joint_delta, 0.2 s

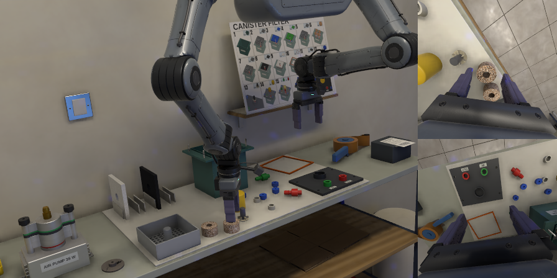R joints -41 5 -5 128 2 -86 5, 195 -230 238, 0 0 -100, 0 100 0, 94. L joints -32 36 -43 99 0 -52 100, 62 214 66, 0 0 -100, -72 70 0, 64. Torso joints 733. Base. Camera -977 865 651, 84 -48 -27, -52 -85 -9

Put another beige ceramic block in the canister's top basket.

R500500501500500500499500 L506493498486501506497500 B500500500
